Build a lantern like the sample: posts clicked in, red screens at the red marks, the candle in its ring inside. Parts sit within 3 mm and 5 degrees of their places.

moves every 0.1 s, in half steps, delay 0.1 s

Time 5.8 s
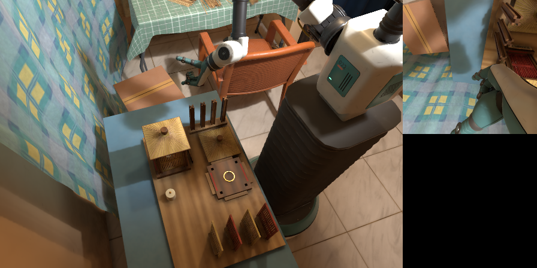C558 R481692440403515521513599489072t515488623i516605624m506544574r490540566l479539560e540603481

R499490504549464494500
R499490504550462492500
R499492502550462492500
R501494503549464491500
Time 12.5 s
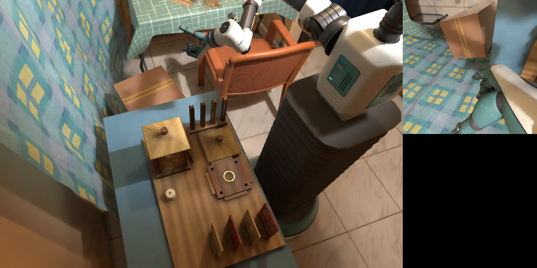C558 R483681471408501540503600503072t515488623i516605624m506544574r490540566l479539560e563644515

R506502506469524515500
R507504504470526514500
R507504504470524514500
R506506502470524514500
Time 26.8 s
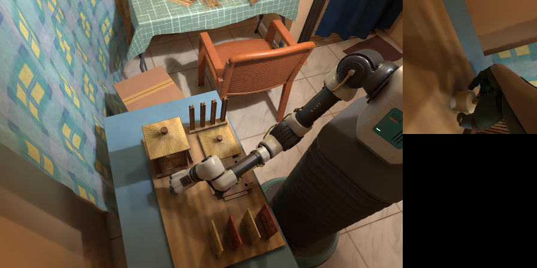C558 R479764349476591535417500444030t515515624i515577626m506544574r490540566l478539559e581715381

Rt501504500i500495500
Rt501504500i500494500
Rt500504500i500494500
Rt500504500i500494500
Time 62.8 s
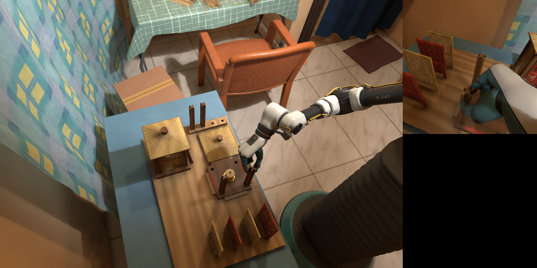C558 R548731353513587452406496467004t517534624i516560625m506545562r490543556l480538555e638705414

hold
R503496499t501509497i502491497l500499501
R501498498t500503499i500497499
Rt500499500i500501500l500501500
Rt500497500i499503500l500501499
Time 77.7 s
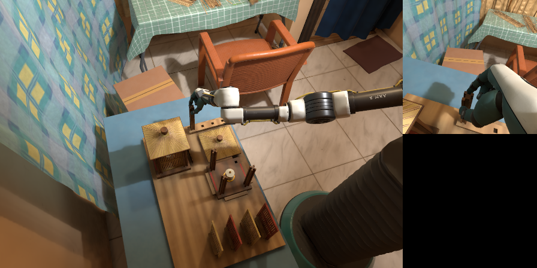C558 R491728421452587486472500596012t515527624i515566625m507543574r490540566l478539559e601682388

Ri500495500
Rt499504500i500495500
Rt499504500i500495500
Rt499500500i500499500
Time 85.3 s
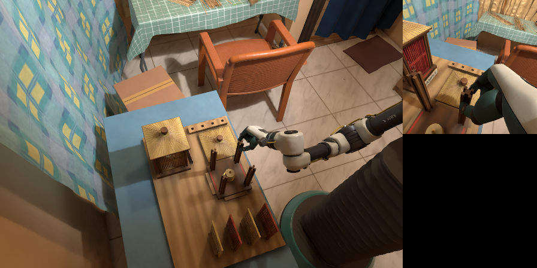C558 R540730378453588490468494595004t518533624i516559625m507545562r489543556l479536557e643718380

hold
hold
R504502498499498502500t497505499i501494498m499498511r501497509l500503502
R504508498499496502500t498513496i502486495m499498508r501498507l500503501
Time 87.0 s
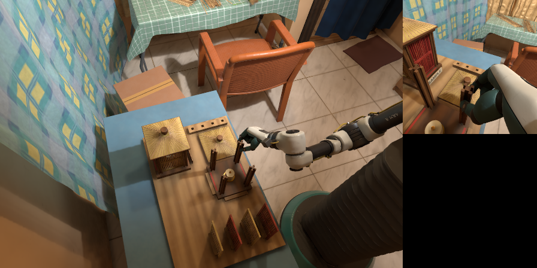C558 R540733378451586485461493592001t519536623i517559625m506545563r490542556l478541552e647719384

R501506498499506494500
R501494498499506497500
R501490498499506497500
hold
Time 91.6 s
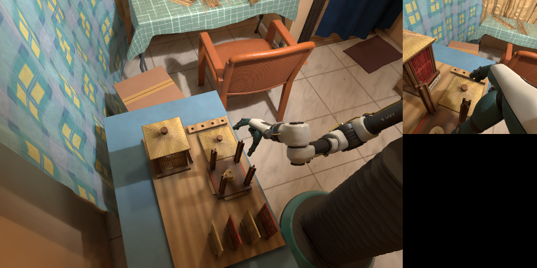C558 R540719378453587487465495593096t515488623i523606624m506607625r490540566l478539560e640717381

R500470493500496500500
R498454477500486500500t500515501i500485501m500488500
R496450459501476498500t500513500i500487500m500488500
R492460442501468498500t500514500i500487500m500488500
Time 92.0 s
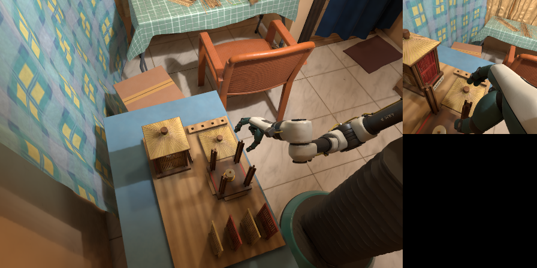C558 R540712374454587483457495590067t515507624i523586625m506591625r490540566l478539560e637715379

R491476434501462498500t500513500i500488500m500488500
R490494431501460498500t500511500i500488500m500488500
R490502431501460498500t500509500i500490500m500488500
R488508430501460498500t500507500i500495500m500488500
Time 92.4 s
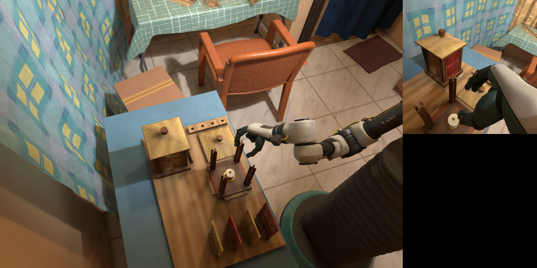C558 R538710362461588474437495578039t515520624i523571625m506577625r490540566l478539560e636715374

R489512429501460498500t500502500i500498500m500495500
R489514429501460498500t500502500m500496500
R491514430499460497500t501505499i500496499m500497499r500500499
R490512431498458499500t500502500i500499500m501498500r499500500
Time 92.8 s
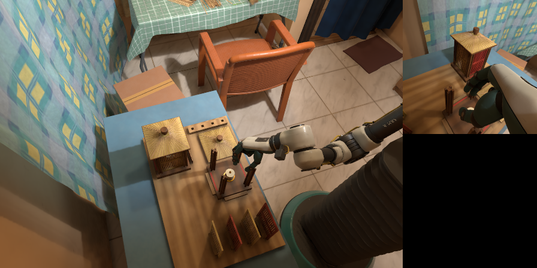C558 R536714346472589464416496554027t515526624i523567625m506568625r490540566l478539560e636715367

R488514430500458500500t501507499i500496500m500496499r500500499l500500499
R488514430501460498500t500499500i500501500m500501500r500500501l501500500
R489514429501460498500i500501500m500501500
R489514429501460498500
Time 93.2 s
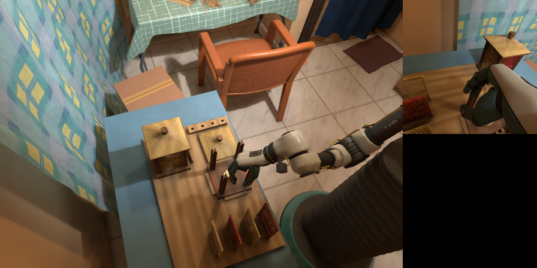C558 R534717332485590458404497528023t515528624i523566625m506567625r490540566l479539559e634713362

R489514429501460498500
R488514430499460497500
R488514430499460497500
R489514429501460498500
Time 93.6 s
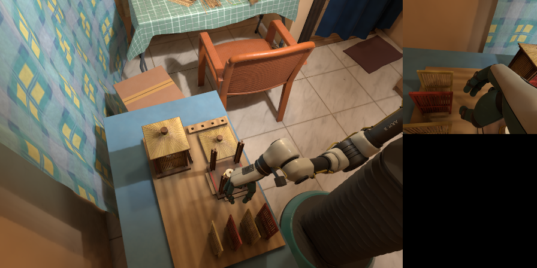C558 R532720319497590456400498504025t515527624i523567625m506568625r490540567l479539560e630710358

R491514430501462498500
R491512434500464500500
R491510441498468499500
R495506456500476500500
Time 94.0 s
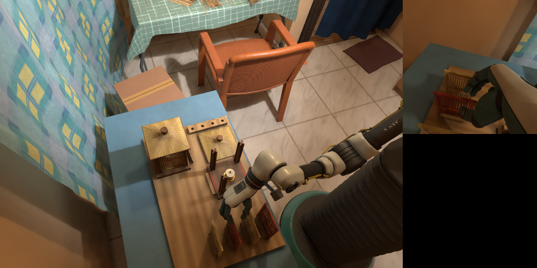C558 R530724304510590458403500475025t515527624i523567625m506568625r490540567l479539560e623703352

R499502473500484500500
R502500487500492500500
hold
hold
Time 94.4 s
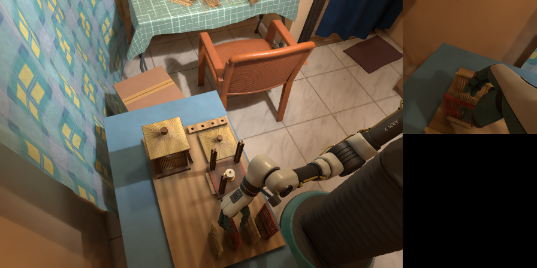C558 R530725300514590459405500468025t515527624i523567625m506568625r490540567l479539560e620701350

hold
R504506498t500504500i500496500m500496500
R504518498
R504524498i500496500m500496500
R504522498t500503500i500496500m500496500
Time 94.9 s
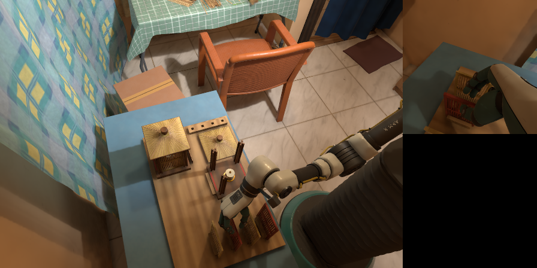C558 R530728300514590459405500468019t515530624i523563625m506564625r490540567l479539560e621701350

R503512499i500496500m500496500
R503504499t500503500i500496500m500496500
Ri500496500m500496500
Rt500503500i500496500m500496500
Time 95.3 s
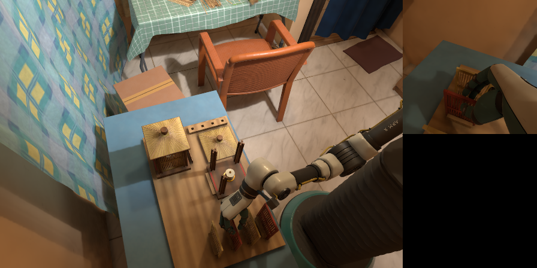C558 R530731300514590459405500468010t516533624i523558625m506559625r490540567l479539560e622702351

Rt499503500i500495500m500496500
Ri500495500m500496500
Rt500503500i500495500m500495500
Rt500499500i500499500m500495500
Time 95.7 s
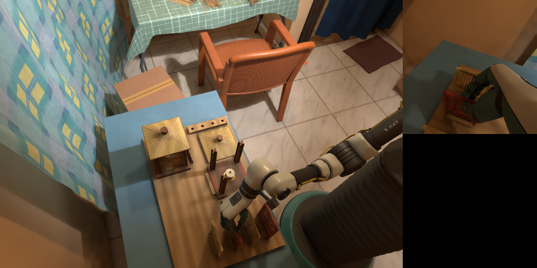C558 R530730300514590459405500468003t515535624i524553626m506554625r490540567l479539560e622702351

Rt500503499i500498499m500500499r500500499
Rt501508497i499497498m500499498r500500497l500500498
Rt501508498m500500499l500500497
Ri499496499m500498499r500500497
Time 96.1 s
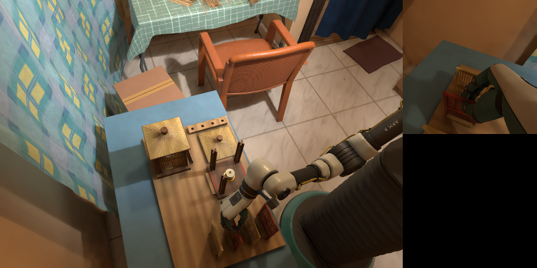C558 R530731300514590459405500468002t515536624i524553625m506554625r490540565l479539558e622702351

Rr500500497l501500497
R504494498r500500497
R504484498r500500497l501501498
R503470499
R501450498r500501498l500501498
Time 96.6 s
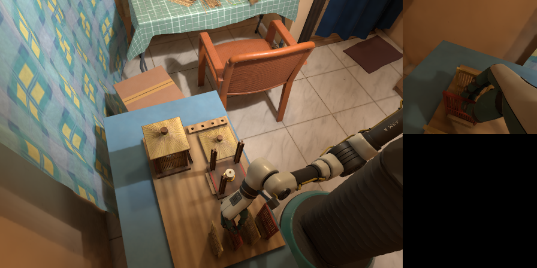C558 R530729300514590459405500468002t515536624i524553626m507554625r490540560l479540555e621702350

R503432499
R502412501
R501400506r500501498l500501499
R499390516
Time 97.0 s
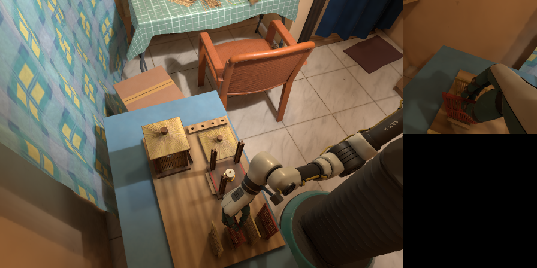C558 R530718300514590459405500468002t515536624i524552626m507554625r490541559l479540553e619700350

R498390525
R495390540
R492398552
R489408567
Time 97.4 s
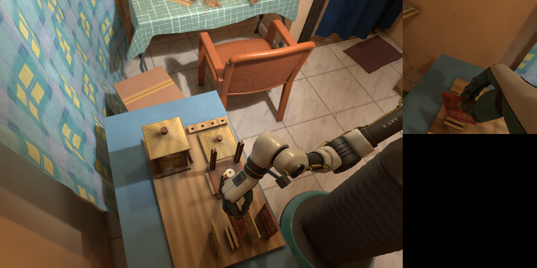C558 R528694306514590459405500468002t515536624i524552626m507554625r490541558l479541552e610692353

R486420579
R485436593
R483450599
R483464596
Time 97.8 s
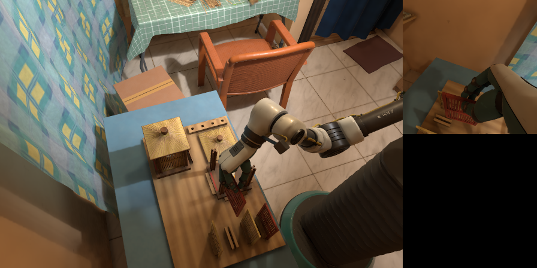C558 R525681321514590459405500468002t515536624i524552626m507554625r490541558l479541552e604687362

R484472594
R485480593
R485486593
R486500587
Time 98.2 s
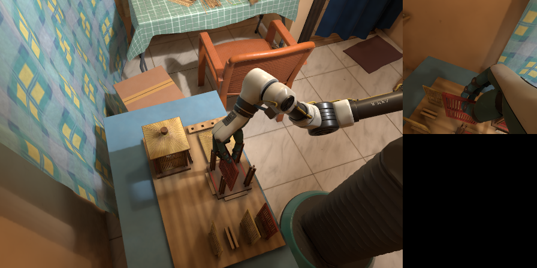C558 R520676343514590459405500468002t515536624i524552626m507554625r490541558l479541552e599681383

R486510579
R492520552
R498522525
R502514504
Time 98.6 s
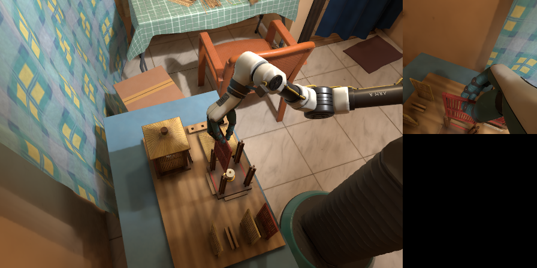C558 R517679356514590458405500468002t515536624i524552626m507554625r490541558l479541552e601680392

hold
hold
hold
hold
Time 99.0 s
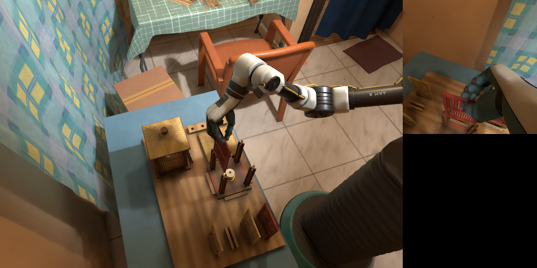C558 R517680356514590459405500468002t515536624i524552626m507554625r490541558l479541552e601680393

hold
hold
hold
hold
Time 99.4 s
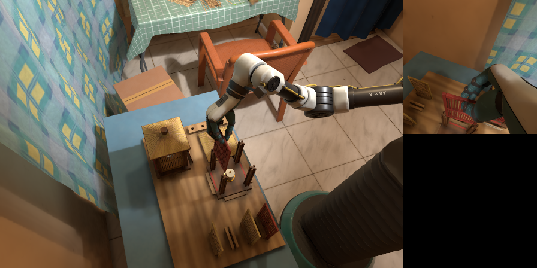C558 R517680357514590459405500468002t515536624i524552626m507554625r490541558l479541552e601680393

Rr499501500l501500501
hold
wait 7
R506498499500502500500
R506498499500506500500
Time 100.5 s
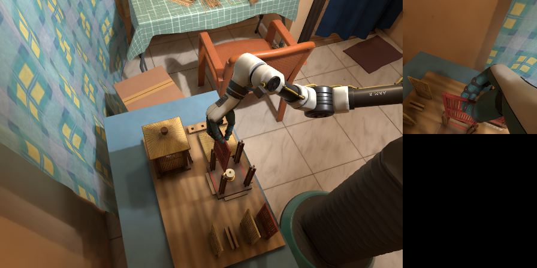C558 R517680356514590458405500468002t515536624i524552626m507554625r490542558l479541553e601680393

R504500501498510499500
R504502501496512499500
R504506501
R504506501500504500500
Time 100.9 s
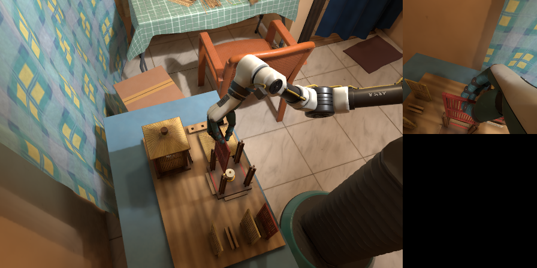C558 R517681357512589456403500474002t515536624i524552626m507554625r490542558l479541553e602682394

R503500499500502500500
hold
hold
hold
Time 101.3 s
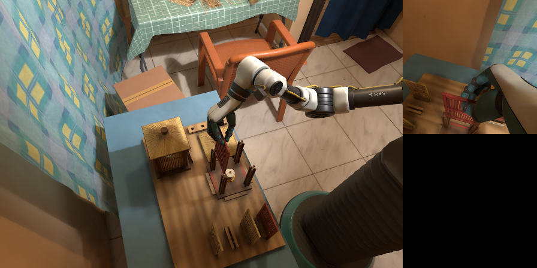C558 R517682357511589456403500476002t515536624i524552626m507554625r490542558l479541553e603683394

R503500499
R501502498
R501506498
R504506498
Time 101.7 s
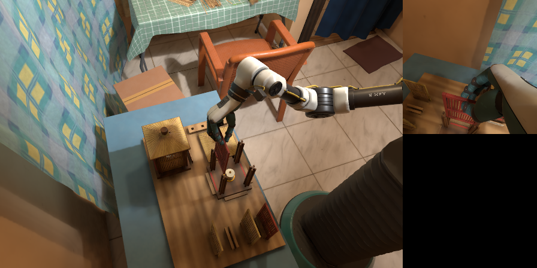C558 R517683357511589456403500476002t515536624i524552626m507554625r490542558l479541553e603683394

hold
hold
hold
hold
R501508498
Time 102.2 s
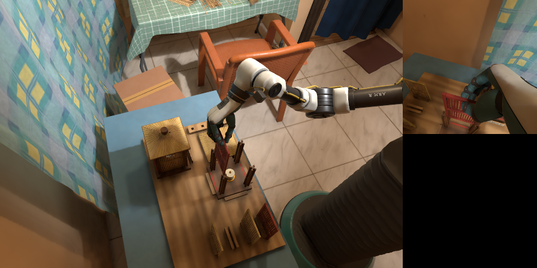C558 R517684357511589456403500476002t515536624i524552626m507554625r490542558l479541553e604683394

R501524498
R501554498501502498500
R503576499
R504594498
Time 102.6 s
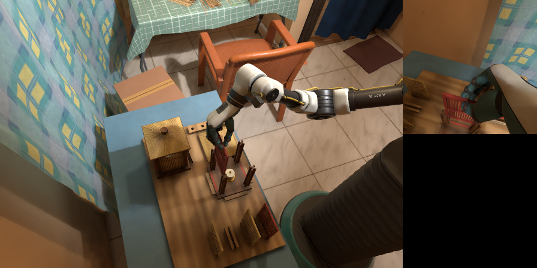C558 R517694357512589456403501476002t515536624i524552626m507554625r490542558l479541553e606687395

R504602498
R503604499
R503600499
R504582498
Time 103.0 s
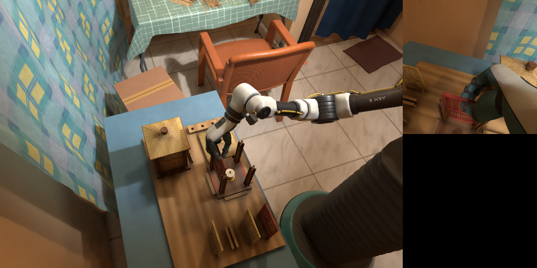C558 R517715357512589456403501476002t515536624i524552626m507554625r490542558l479541553e612694394

R504558498
R503536499
R503524499500500500500
R503510499
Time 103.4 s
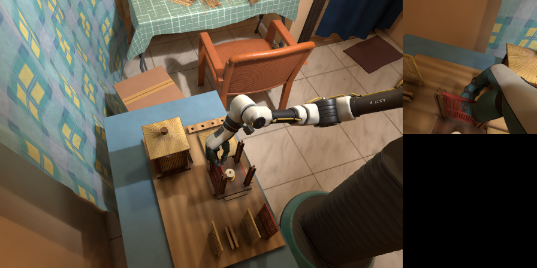C558 R517724357512589456403501476002t515536624i524552626m507554625r490542558l479541553e614696393

hold
R504496498
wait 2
Rt500503499i500498499m500499499
Rt500499500i500500501m500499500
Rt500498500i500502500m500502500
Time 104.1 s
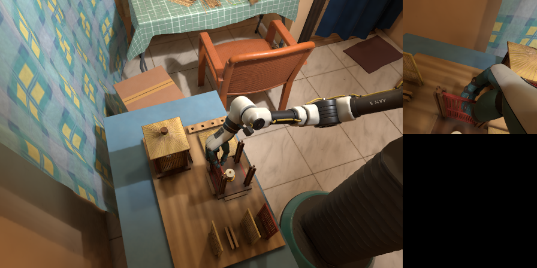C558 R517726357512589456403501476003t515536624i524553626m507554625r490542558l479541553e614697393

Rt500496500i500504500m500504500
Rt500490500i500513500m500512500r500500502l500499501
Ri501517498m500512500r500498503l500500503
Rt500495500i499511497m500508500r500497504
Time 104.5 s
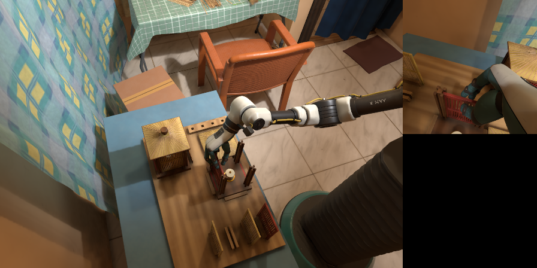C558 R517726356512589456403501476016t515529624i524559627m507562625r490542559l479541554e614697393

Ri500505498r500498504l500499504
Ri500501500
Ri500500501r500500502l500498503
R503488499r500500502l501499502
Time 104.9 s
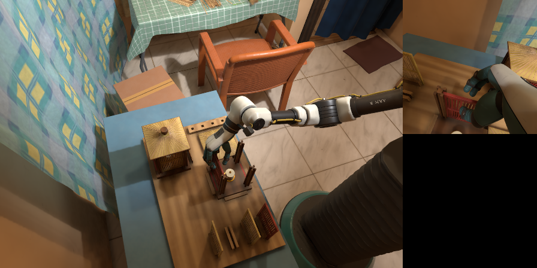C558 R517726357512589456403501476026t515526624i524568625m507567625r490539564l478540558e614697393

R503476499
R507458493r500501501
R516444482r500501501
R537446462500498500500
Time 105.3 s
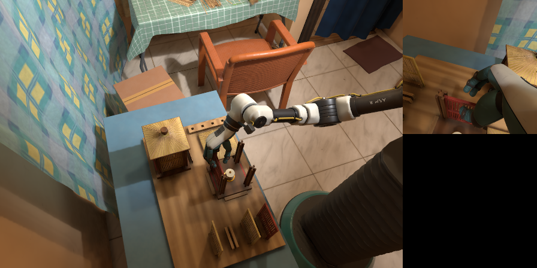C558 R518721356512589456403501476026t515526624i523567626m507567625r490540565l479539559e614696394

R560468437500496500500
R577490419502494501500
R581504412502494501500
R579512413
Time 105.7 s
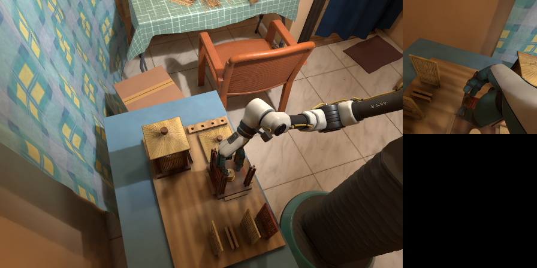C558 R530716344512589457403500474026t515526624i523567626m507567625r490540566l479539560e618702391

R577518414500496500500
R579522416500494500500
R580522414502494501500
R579522416502496501500
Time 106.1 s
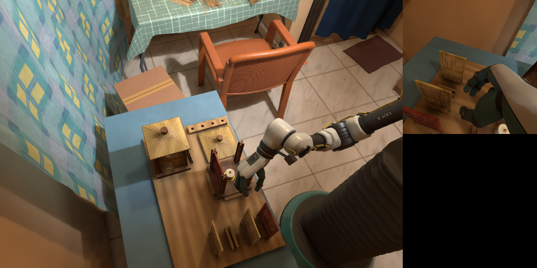C558 R547721325513590458404500471026t515526624i523567626m507567625r490540566l479539560e633713374

R573520421502496501500
R560518437
R541510455500496500500
R524504475
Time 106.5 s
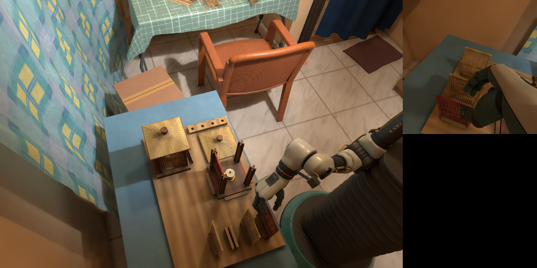C558 R560724312513590459405500469026t515526624i523567626m507567625r490540566l479539560e645717358

hold
hold
hold
hold
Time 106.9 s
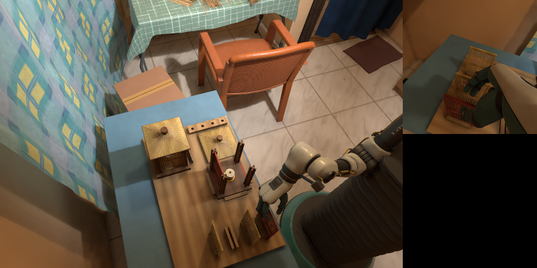C558 R561725311514590459405500468026t515526624i523567626m507567625r490540566l479539560e646717357

R502508497t500504501i500495500m500496501
R501520496
R502528497t500504500i500494500m500495500
R502526497t500506500i500494500m500494500
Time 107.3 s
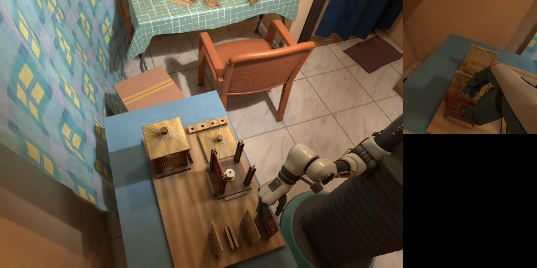C558 R561728310514590459405500468018t515530625i524562626m507563626r490540566l479539560e647717357

R501514498t500506500i500494500m500494500
R501504498t500505500i500494500m500494500
Rt500506500i500494500m500494500
Rt500506500i500494500m500494500
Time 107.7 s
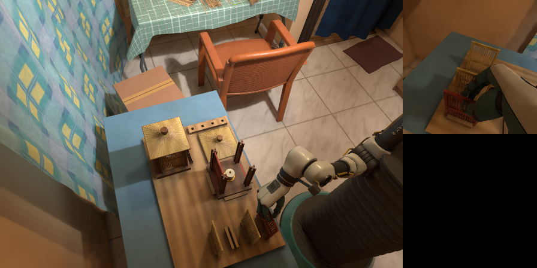C558 R560731310514590458405500468006t515536625i524556626m507557626r490540566l479539560e648718358

Rt500504500m499495500
Rt501505498i499497498m499498498r500500499
Rt501509496i499496497m499497497r500500497l500500497
Ri499497498
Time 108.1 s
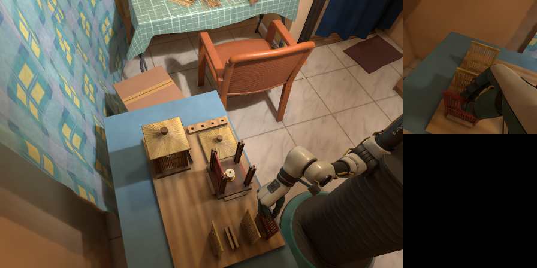C558 R561731310514590459405500468002t515537625i524554626m506554625r490540565l479539559e648718358

Rt501510497i499494498m500495498r500500497
Ri499493499r500500497l501501498
hold
Rr500500497l501501498
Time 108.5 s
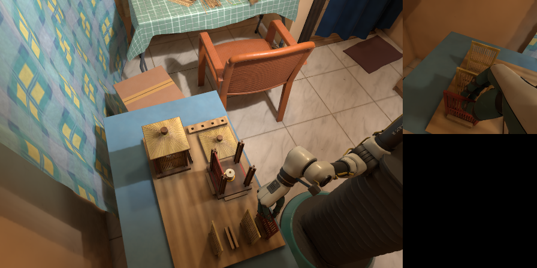C558 R560731310514590459405500468001t515537625i525553626m506553625r490540562l479540556e648718358

hold
R503496499m500496499r500501498l500500498
R503486499
R503472499
R501450498r500501499l500501499
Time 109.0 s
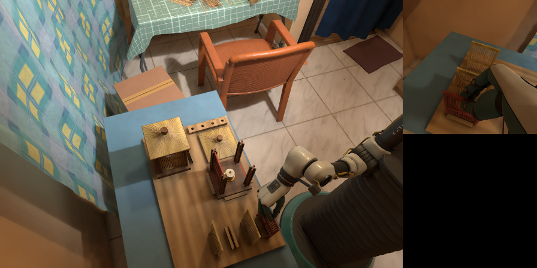C558 R561730310514590459405500468001t515537625i525553626m507553626r490540559l479540553e648718358

R501432498
R500412500
R501402506r499501499
R497392515
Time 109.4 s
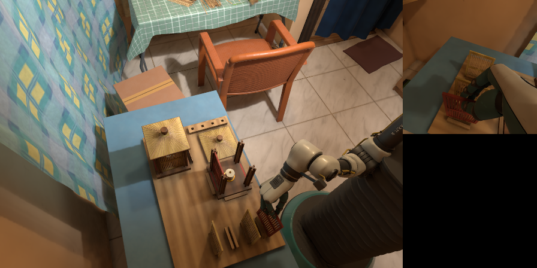C558 R560718310514590458405500468001t515537625i525552626m507553626r490541558l478541553e643716355

R496390524
R490392537
R487398549
R482408567
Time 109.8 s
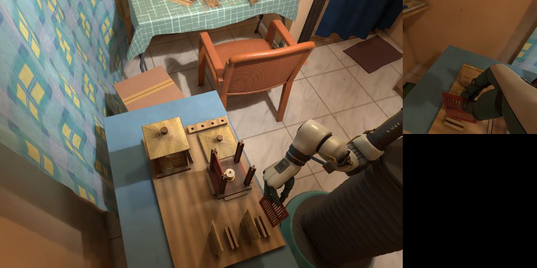C558 R559697315514590458405500468001t515537625i525552626m507553626r490542557l478541552e631710356

R479420580
R477436590
R476448595
R477464593
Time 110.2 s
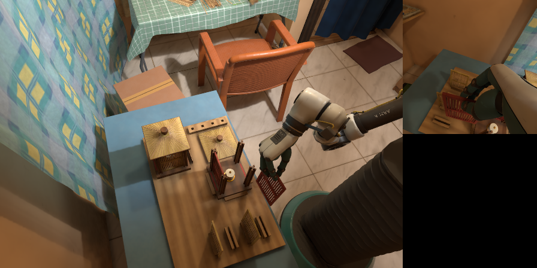C558 R553680333514590459405500468001t515537625i525552626m507553626r490542557l478541552e614699387

R477472593
R477480590
R475484589
R477498583500500500500
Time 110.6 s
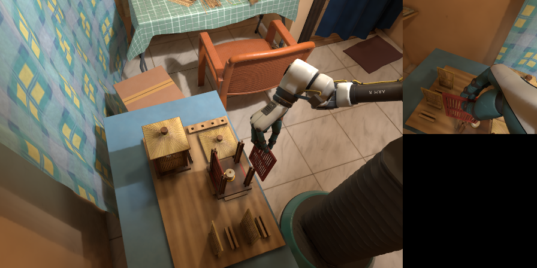C558 R548676352514590459405500468001t515537625i525552626m507553626r490542557l478541552e615683418

R480510575
R487520549
R495522523
R499514502
